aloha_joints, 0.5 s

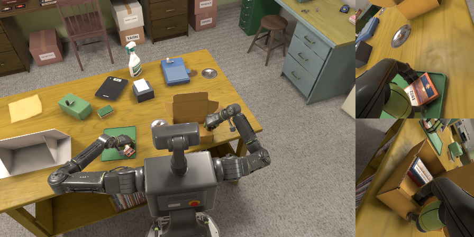R joints 31 44 -17 102 81 -87 -65, 468 -236 812, 27 1 -96, 0 100 1, 5, tips 15 36 124, 23 56 125, 6 56 125, -10 43 56, -22 41 51. L joints 44 78 -59 121 77 -45 -10, 403 268 779, 6 4 -100, -65 76 -1, 47, tips 15 -14 124, 24 -76 125, 7 -76 125, -10 -41 58, -21 -41 52. Torso joints 313. Base. Camera -540 41 2125, 65 -5 -76, -12 -99 -3
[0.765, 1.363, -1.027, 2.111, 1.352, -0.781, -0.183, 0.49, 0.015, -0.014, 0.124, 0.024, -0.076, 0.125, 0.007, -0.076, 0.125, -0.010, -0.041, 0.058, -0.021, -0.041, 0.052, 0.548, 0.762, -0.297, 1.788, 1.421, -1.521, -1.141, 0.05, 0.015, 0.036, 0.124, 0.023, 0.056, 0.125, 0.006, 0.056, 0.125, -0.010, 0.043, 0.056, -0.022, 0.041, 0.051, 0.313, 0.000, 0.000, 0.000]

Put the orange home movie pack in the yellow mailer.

[1.001, 1.248, -0.990, 2.144, 1.483, -1.037, -0.184, 0.34, 0.016, -0.028, 0.122, 0.023, -0.069, 0.124, 0.007, -0.069, 0.123, -0.010, -0.043, 0.055, -0.021, -0.042, 0.051, 0.549, 0.762, -0.297, 1.788, 1.422, -1.522, -1.140, 0.00, 0.015, 0.047, 0.120, 0.022, 0.050, 0.123, 0.006, 0.050, 0.123, -0.011, 0.042, 0.056, -0.021, 0.041, 0.052, 0.312, 0.000, 0.000, 0.000]
